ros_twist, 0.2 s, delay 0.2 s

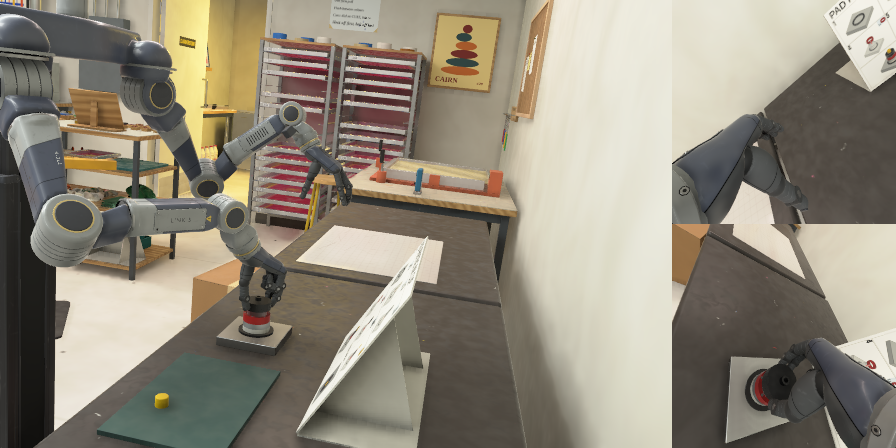R 466 56 827, 0 0 -100, 48 88 0, 47, tips 14 14 124, 24 77 125, 6 77 125, -10 41 57, -22 41 52. L 482 436 1003, 0 0 -100, -100 0 0, 96, tips 15 12 123, 21 -106 124, 4 -106 125, -13 -107 122, -28 -104 102. Base. Camera 911 -1113 1286, -24 95 -21, 96 26 11

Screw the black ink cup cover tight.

right_twist: {linear: {x: 0.002, y: -0.001, z: 0.000}, angular: {x: 0.00, y: -0.01, z: -1.91}}
right_gripper: {position: 0.033}
right_thumb: {thumb_x: 0.000, thumb_y: 0.000, thumb_z: 0.000}
right_index: {index_x: 0.000, index_y: 0.000, index_z: 0.000}
right_middle: {middle_x: 0.000, middle_y: 0.000, middle_z: 0.000}
right_ring: {ring_x: -0.005, ring_y: 0.005, ring_z: -0.004}
right_little: {little_x: 0.000, little_y: 0.000, little_z: 0.000}
left_twist: {linear: {x: 0.000, y: 0.000, z: 0.000}, angular: {x: 0.00, y: 0.00, z: 0.00}}
left_gripper: {position: 0.096}
left_thumb: {thumb_x: 0.000, thumb_y: 0.000, thumb_z: 0.000}
left_index: {index_x: 0.000, index_y: 0.000, index_z: 0.000}
left_middle: {middle_x: 0.000, middle_y: 0.000, middle_z: 0.000}
left_ring: {ring_x: 0.000, ring_y: 0.000, ring_z: 0.000}
left_little: {little_x: 0.000, little_y: 0.000, little_z: 0.000}
cmd_vel: {linear: {x: 0.000, y: 0.000}, angular: {z: 0.00}}
